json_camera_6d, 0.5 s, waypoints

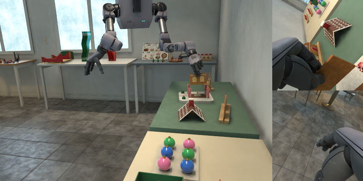R -264 -112 1432, 7 99 10, -93 3 37, 96, tips 15 -12 123, 26 105 124, 5 106 125, -16 106 122, -40 102 103. L 410 -106 1513, 39 91 10, 21 -19 96, 0, tips 15 -39 124, 21 -53 126, 5 -53 125, -12 -43 55, -28 -40 51. Base. Camera 1299, -5 -96 -26
{"right": {"position": [-0.264, -0.112, 1.432], "rotation": [-0.361, 0.116, -0.925, -0.930, 0.032, 0.366], "gripper": 0.096, "thumb": [0.015, -0.012, 0.123], "index": [0.026, 0.105, 0.124], "middle": [0.005, 0.106, 0.125], "ring": [-0.016, 0.106, 0.122], "little": [-0.040, 0.102, 0.103]}, "left": {"position": [0.410, -0.106, 1.513], "rotation": [-0.896, 0.356, 0.263, 0.207, -0.190, 0.960], "gripper": 0.000, "thumb": [0.015, -0.039, 0.124], "index": [0.021, -0.053, 0.126], "middle": [0.005, -0.053, 0.125], "ring": [-0.012, -0.043, 0.055], "little": [-0.028, -0.040, 0.051]}, "base": [0.000, 0.000, 0.000]}

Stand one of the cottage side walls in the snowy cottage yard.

{"right": {"position": [-0.264, -0.112, 1.433], "rotation": [-0.361, 0.117, -0.925, -0.930, 0.033, 0.367], "gripper": 0.096, "thumb": [0.015, -0.012, 0.123], "index": [0.026, 0.105, 0.124], "middle": [0.005, 0.106, 0.125], "ring": [-0.016, 0.106, 0.122], "little": [-0.040, 0.102, 0.103]}, "left": {"position": [0.413, -0.097, 1.514], "rotation": [-0.895, 0.363, 0.260, 0.201, -0.191, 0.961], "gripper": 0.001, "thumb": [0.019, -0.066, 0.112], "index": [0.020, -0.037, 0.118], "middle": [0.005, -0.041, 0.118], "ring": [-0.012, -0.043, 0.055], "little": [-0.028, -0.040, 0.051]}, "base": [0.000, 0.000, 0.000]}
